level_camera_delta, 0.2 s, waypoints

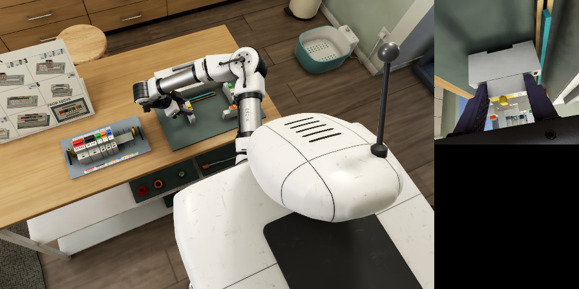R -37 1045 671, 61 74 27, -40 0 92, 44. Base. Camera 1118, 7 89 44, 100 -8 0

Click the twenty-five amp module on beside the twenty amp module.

R495469497503506506490 B500500500
